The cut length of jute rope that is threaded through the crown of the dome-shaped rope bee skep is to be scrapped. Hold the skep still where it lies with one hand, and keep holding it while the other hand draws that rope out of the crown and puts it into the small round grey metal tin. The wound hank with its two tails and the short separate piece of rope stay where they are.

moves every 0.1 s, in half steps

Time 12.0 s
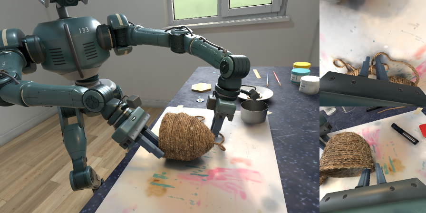C527 R491587351567571477467500406014e382540383 L532594380476597504484500401018e517531447

hold
R500500500500500500497
hold
R500500500500500500497
hold
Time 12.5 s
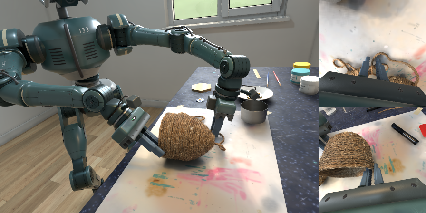C527 R491587351567571477467500406008e382540383 L532594380476597504484500401018e517531447

hold
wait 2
R500500500500500500496 L500500500500500500494
hold
hold
R500500500500500500509 L500500500500500500496
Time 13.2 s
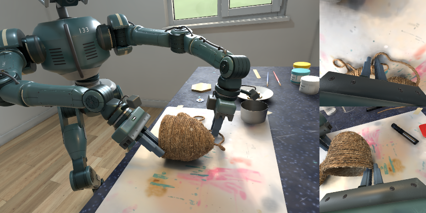C527 R491587351567571477467500406007e382540383 L532594380476597504484500401012e517531447

hold
L500500500500500500497
R500500500500500500497
hold
L500492500
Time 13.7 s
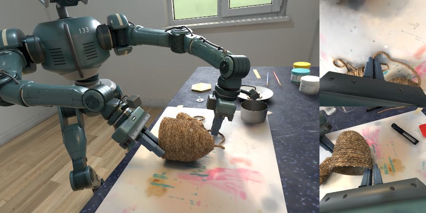C527 R491587351567571477467500406006e382540383 L532594380476597504484500401004e517531447

R500500500500500500509 L500480500
L500470500
L500470500
L500478500
hold
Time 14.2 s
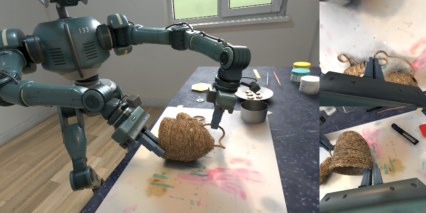C527 R491587351567571477467500405006e382540383 L531588380476597504484500401004e517529448

R500502500500500500509
hold
R500502500500500500509
hold
R500502500500500500509
hold
R501502502500500500509 L503498501
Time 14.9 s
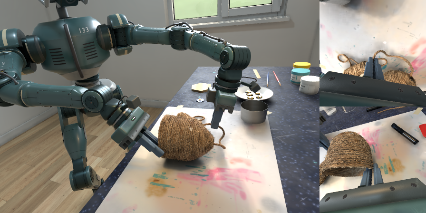C527 R490587351567571477467500405008e382540383 L531588380476597504484500401004e517529448

L511488495497498495500
R503500501500500500509 L522474491496496490500
L534460486495494484500
L541452483495494482500e497466492
R500500500500500500509 L548446482493492478500
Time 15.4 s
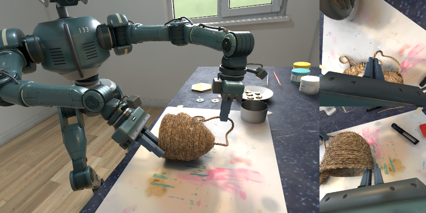C527 R491587351567571477467500405008e382540383 L539579377487599500488498401004e517524447

L545442481493492478500
L541438483494490475500
L537428484493490471500
L532420487492488469500
L531416492494488468500
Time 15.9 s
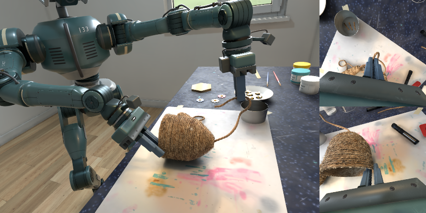C527 R491587351567571477467500405008e382539384 L549561373512599493497494400004e517515447

L533418503494488468500e504454521
L534420516496486467500e507452526
L538426533496486467500
L539432546498488471500
L541440557497490473500
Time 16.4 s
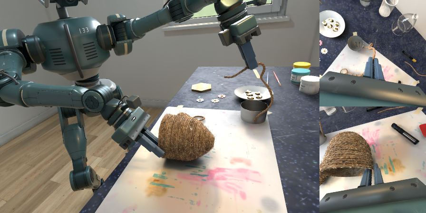C527 R491587351567571477467500405008e382540383 L558541381540591493506490401004e520504456

L540444563498492475500
L536448560499492477500
L534454554499492479500
L526466541499492484500
L518476529500496488500
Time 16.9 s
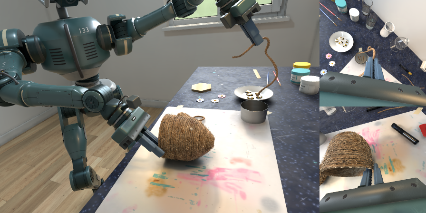C527 R491587351567571477467500405008e382540383 L566530394557582495511486402004e524501469

L509488514
L503496505
L500500500500498500500
hold
L499500498500500500500
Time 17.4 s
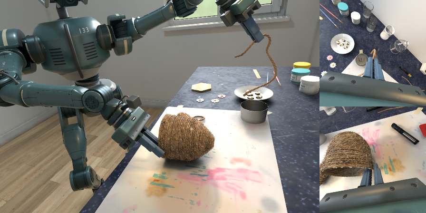C527 R491587351567571477467500405008e382540383 L567529396558581496512486402004e525501470

hold
hold
hold
hold
hold
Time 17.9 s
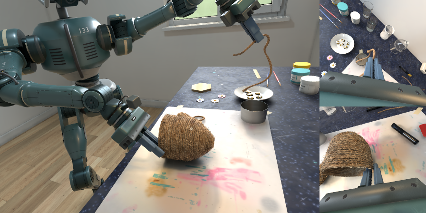C527 R491587351567571477467500405008e382540383 L567529395558581495511486402004e525501470

hold
hold
hold
hold
hold
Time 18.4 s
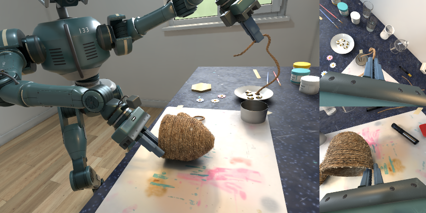C527 R491587351567571477467500405008e382540383 L567529395558581495511486402004e525501470

hold
hold
hold
hold
hold
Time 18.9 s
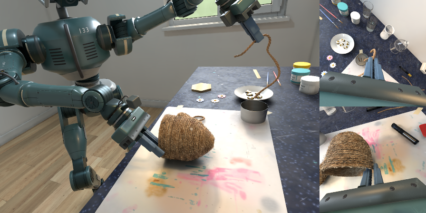C527 R491587351567571477467500405008e382540383 L567529395558581495511486402004e525501470

hold
hold
hold
hold
hold
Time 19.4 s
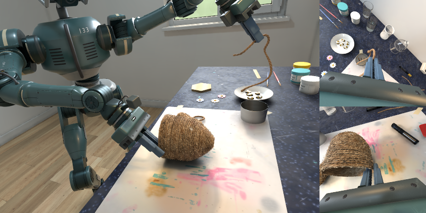C527 R491587351567571477467500405008e382540383 L567529395558581495511486402004e525501470

hold
hold
hold
hold
hold
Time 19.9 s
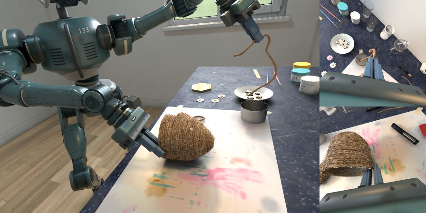C527 R491587351567571477467500405008e382540383 L567529395558581495511486402004e525501470

hold
hold
hold
hold
hold
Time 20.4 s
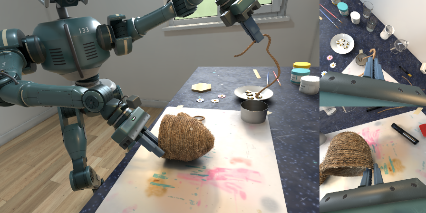C527 R491587351567571477467500405008e382540383 L567529395558581495511486402004e525501470

hold
hold
hold
hold
hold
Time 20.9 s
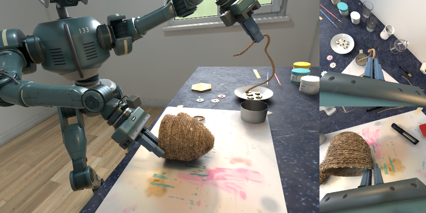C527 R491587351567571477467500405008e382540383 L567529395558581495511486402004e525501470

hold
hold
hold
hold
hold
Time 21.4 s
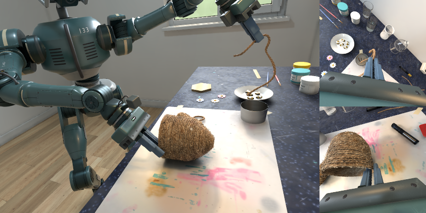C527 R491587351567571477467500405008e382540383 L567529395558581495511486402004e525501470

hold
hold
hold
hold
hold
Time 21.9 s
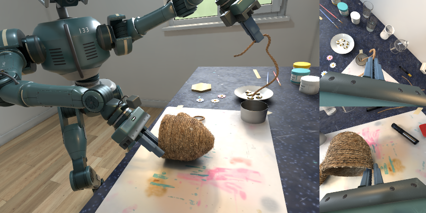C527 R491587351567571477467500405008e382540383 L567529395558581495511486402004e525501470

hold
hold
hold
hold
hold
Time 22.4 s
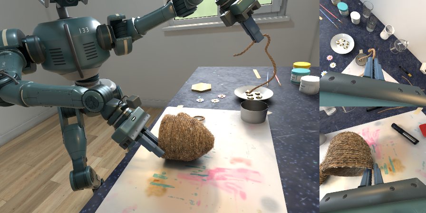C527 R491587351567571477467500405008e382540383 L567529395558581495511486402004e525501470

hold
hold
hold
hold
hold
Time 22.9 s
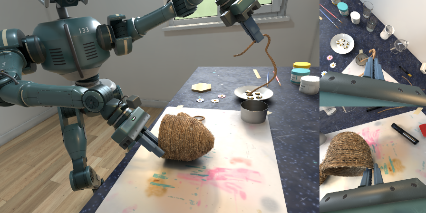C527 R491587351567571477467500405008e382540383 L567529395558581495511486402004e525501470

hold
hold
hold
hold
hold
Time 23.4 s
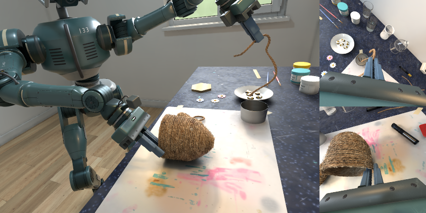C527 R491587351567571477467500405008e382540383 L567529395558581495511486402004e525501470

hold
L500504500
L502516499
L504532500
L506548498e505512504
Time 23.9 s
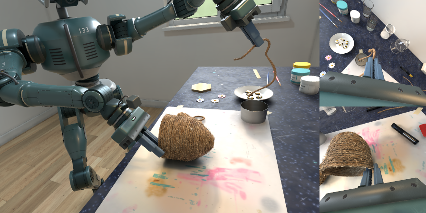C527 R491587351567571477467500405008e382540383 L568533395558581495511486402004e525502471

L505558497
L502560496498498504500
L500562496494492509500
L493560488484478520500
L487558480476464529500
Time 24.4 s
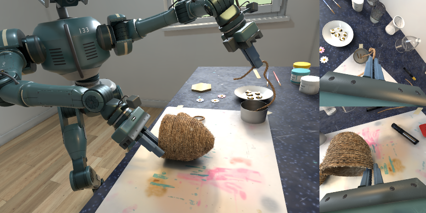C527 R491587351567571477467500405008e382540383 L567549393551586495523481405004e526507470

L485558472468456539500
L485558472466452543500
L485556472464450544500
L484554467464450544500e500524493
L484554467464450544500
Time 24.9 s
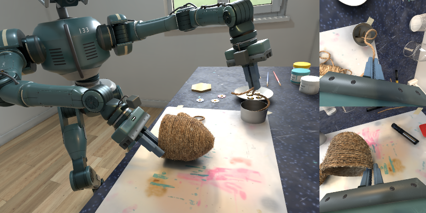C527 R491587351567571477467500405008e382540383 L564562386523596484565473429004e526514466

L487552468464450544500
L492548479469444541500
L499544491477434538500
L507534512489420535500
L515528531501410532500
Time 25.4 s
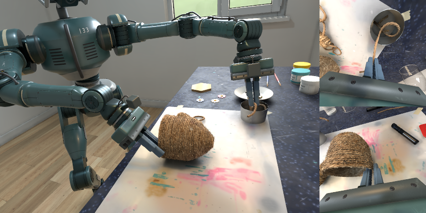C527 R491587351567571477467500405008e382540383 L563575383503595468599493490004e528522468

L517522539509406532500e501498509
L516522540510406531500e500494504
L516522540510404531500
L516524540510404531500
L517522539509404532500
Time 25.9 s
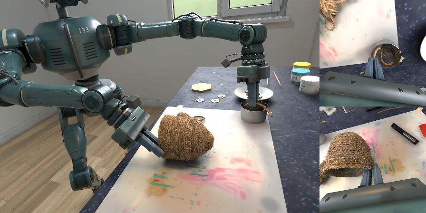C527 R491587351567571477467500405008e382540383 L567580393499597478571517569004e528522469

L516522537509404532500
L513522527506404532500
L507524515504404528500e502506499
L504524507504402528500e499504498
L504520502503402527500
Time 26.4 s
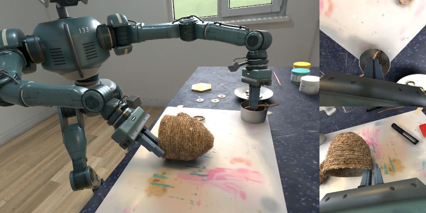C527 R491587351567571477467500405008e382540383 L569586398491597478488521597004e528525469

L501520502503402527500
L504520502503402527500
L504522502503402527500
L504522502503402527500
L503516501507402526500e502498499
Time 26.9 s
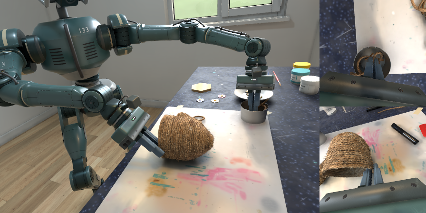C527 R491587351567571477467500405008e382540383 L570591399490596473420508559004e529528471

L502508499512402526500
L501504497515406524500
L500504500516414521500
L499504498512434516500
L499502498507454512500
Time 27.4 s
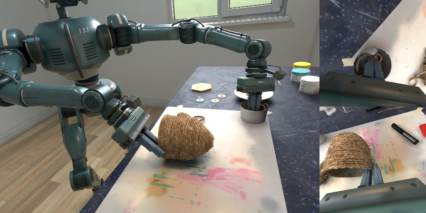C527 R491587351567571477467500405008e382540383 L570593398491597477403487482004e528527468

L500500500504476507500
hold
hold
L500500500500500500500
hold
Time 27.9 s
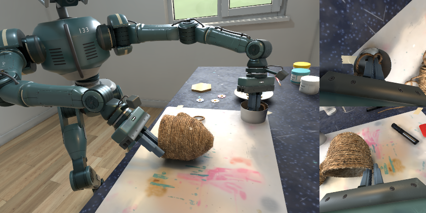C527 R491587351567571477467500405008e382540383 L570593398490597477404485475004e527527467

hold
L500502500500500500513
hold
hold
hold
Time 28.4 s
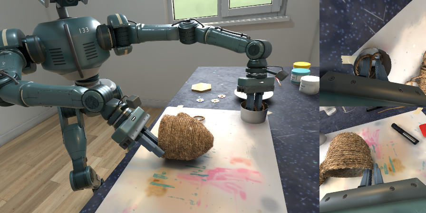C527 R491587351567571477467500405008e382540383 L570593398490597477404485475017e527527467

L500498500499510498500
L501496502498526494500
L503494501495548489500
L503492501492570484500
L504488502493580481504e501490502
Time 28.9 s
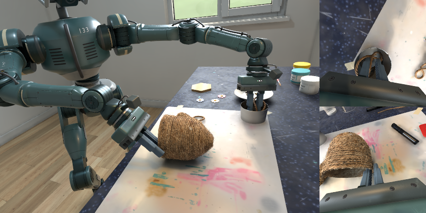C527 R491587351567571477467500405008e382540383 L570592398490597477401492507017e527527468

L504482502493578481500
L502472503495566484505
L502462506495550489500
L502452506497536492503
L502448506498528494500
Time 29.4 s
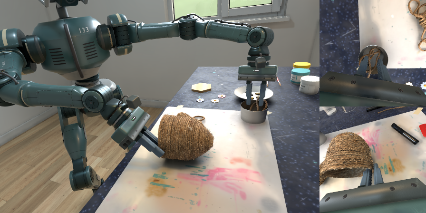C527 R491587351567571477467500405008e382540383 L571582400491597477419506558027e528524470

L499442503498518497500
L500428500499508498500
L502418499
L502416499
L500430500500500500503
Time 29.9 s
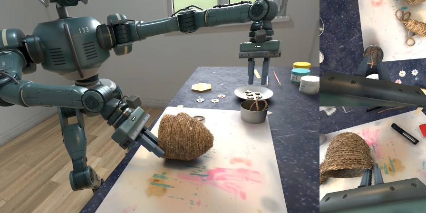C527 R491587351567571477467500405008e382540383 L571563400491597477423507563027e528517470

L499452498
L500474500
L500490500
hold
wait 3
R500500500500500500510
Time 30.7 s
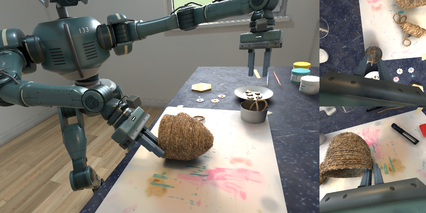C527 R491587351567571477467500405008e382540383 L571558400491597477423507563030e527514469

R500500500500500500505
hold
hold
R500500500500500500504
hold
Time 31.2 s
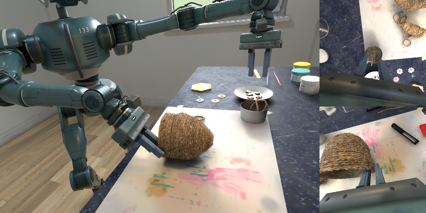C527 R491587351567571477467500405016e382540383 L571558400491597477423507563030e527514469

R500500500500500500505
hold
R500500500500500500505
hold
hold
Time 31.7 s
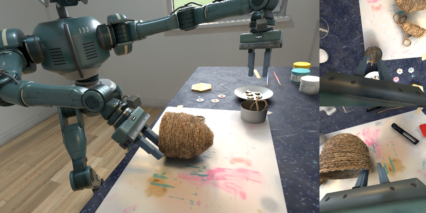C527 R491587351567571477467500405026e382540383 L571558400491597477423507563030e527514469

hold
R494500502
R483500506
R470498509
R465498513
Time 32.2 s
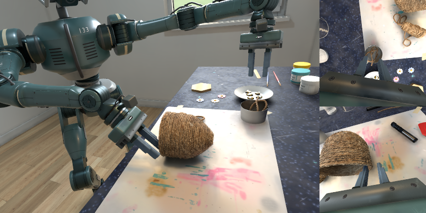C527 R487587352567571477467500405026e378540381 L571558400491597477423507563030e527514469

R465494513500500500503
R466490514
R462476515500500500510
R454458517
R451442519500500500509
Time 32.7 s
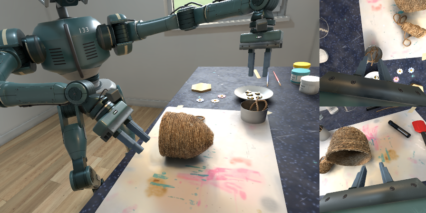C527 R479583355567570477467500406037e366537377 L571558400491597477423507563030e527514469

R447438522
R454446517500500500504
R467462511
R482478509
R493490504
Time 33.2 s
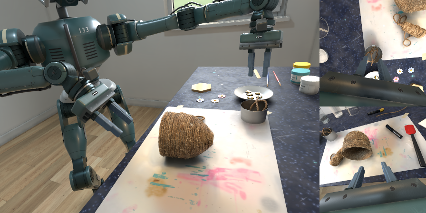C527 R468570359567570476467500406050e356531374 L571558400491597477423507563030e527514469

hold
hold
hold
R500500500
hold
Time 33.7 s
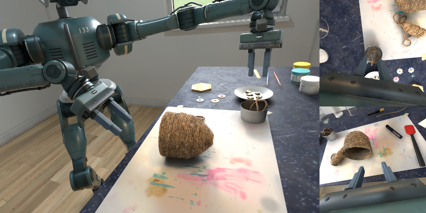C527 R467569360567570477467500406050e355531374 L571558400491597477423507563030e527514469

hold
hold
hold
hold
hold
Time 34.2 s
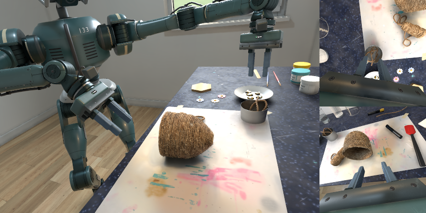C527 R467569360567570477467500406050e355531374 L571558400491597477423507563030e527514469

done
